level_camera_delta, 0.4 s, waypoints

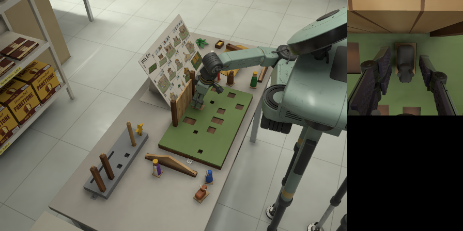R 43 1069 1051, -24 96 11, 44 0 90, 42. Base. Camera 1142, -5 74 67, 100 7 0

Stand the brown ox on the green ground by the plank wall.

R507437468501489498500 B500500500
